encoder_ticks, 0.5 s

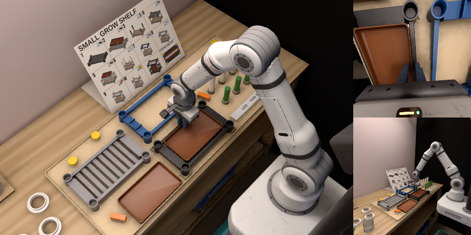R joints -5 32 120 1 29 93, 512 42 51, 0 1 -100, 100 3 0, 17. Torso joints 481. Base. Camera -27 625 1286, 39 -40 -83, -71 -70 0
1990,2408,3409,2056,2372,3104,17,481,0,0,2048

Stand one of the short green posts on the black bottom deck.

2046,2335,3417,2056,2438,3041,40,481,0,0,2048
